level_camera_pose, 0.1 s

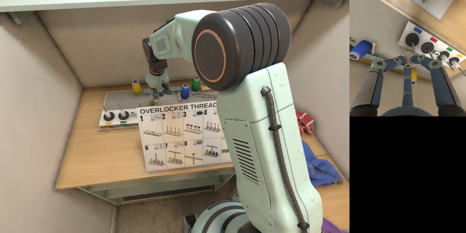R -80 535 515, -8 99 12, -100 -7 -6, 16, tips 0 -15 146, 14 8 146, -14 8 146. Base. Camera 707, 0 81 59, 100 0 0
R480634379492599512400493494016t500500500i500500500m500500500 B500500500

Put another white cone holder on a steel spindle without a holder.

R477634377492599511401493492001t500508496i488493494m510494495
